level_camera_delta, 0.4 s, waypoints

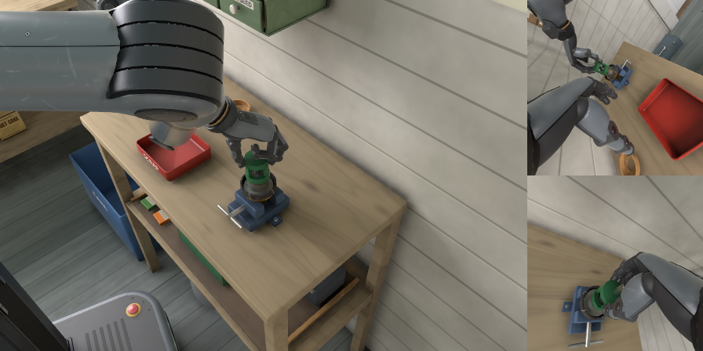R -41 631 643, 0 100 -1, 97 0 25, 42, tips 16 17 124, 26 76 124, 6 75 124, -13 40 62. L -216 620 844, 27 94 20, -59 0 81, 88, tips 17 5 124, 28 -99 125, 6 -99 125, -13 -40 67. Base. Camera 788, -3 73 69, 100 4 0

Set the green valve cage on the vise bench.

R500499501501398500485t503531491i499482496m500484495r500500497 L500499500500500500499t500500500i500501500m500500500r500500500 B500500500
